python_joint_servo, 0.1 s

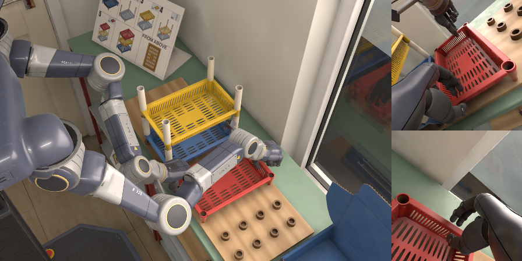R joints 34 49 -59 54 30 -50 18, 661 -269 71, 0 0 -100, 100 -5 0, 22, tips 15 27 124, 24 64 125, 6 64 125, -9 40 66, -21 39 60. L joints -28 65 -105 65 26 -80 112, 400 -195 70, 14 0 -99, -99 5 -14, 21, tips 15 -28 124, 24 -64 125, 6 -64 125, -10 -40 66, -22 -39 59. Torso joints 676. Base. Camera 37 -785 1215, 36 52 -78, 82 -57 0
right.servo_j([0.586, 0.847, -1.038, 0.939, 0.516, -0.865, 0.314])
right.gripper.move(0.022)
right.move_thumb(0.015, 0.027, 0.124)
right.move_index(0.024, 0.064, 0.125)
right.move_middle(0.006, 0.064, 0.125)
right.move_ring(-0.009, 0.040, 0.066)
right.move_little(-0.021, 0.039, 0.060)
left.servo_j([-0.496, 1.128, -1.834, 1.142, 0.457, -1.390, 1.951])
left.gripper.move(0.021)
left.move_thumb(0.015, -0.028, 0.124)
left.move_index(0.024, -0.064, 0.125)
left.move_middle(0.006, -0.064, 0.125)
left.move_ring(-0.010, -0.040, 0.066)
left.move_little(-0.022, -0.039, 0.059)
torso.move(0.676)
base.move(0.000, 0.000, 0.000)

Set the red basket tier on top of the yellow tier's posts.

right.servo_j([0.578, 0.827, -1.039, 0.907, 0.505, -0.823, 0.311])
right.gripper.move(0.015)
right.move_thumb(0.015, 0.030, 0.125)
right.move_index(0.024, 0.059, 0.125)
right.move_middle(0.006, 0.059, 0.125)
right.move_ring(-0.010, 0.040, 0.065)
left.servo_j([-0.515, 1.110, -1.858, 1.098, 0.453, -1.354, 1.973])
left.gripper.move(0.014)
left.move_thumb(0.015, -0.031, 0.124)
left.move_index(0.024, -0.060, 0.125)
left.move_middle(0.006, -0.059, 0.125)
left.move_little(-0.021, -0.039, 0.060)
